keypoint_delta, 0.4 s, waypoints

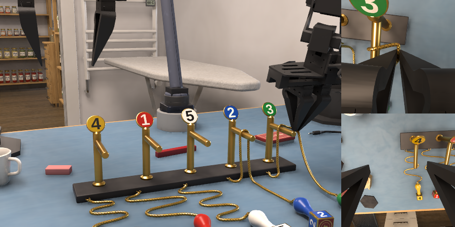R -139 40 524, -5 100 4, 93 4 36, 66. L 214 162 628, -11 97 21, 92 2 40, 3. Camera 249, 0 22 98, 100 0 0

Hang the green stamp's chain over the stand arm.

R500500500500500500500500500 L501502501495499498503499501
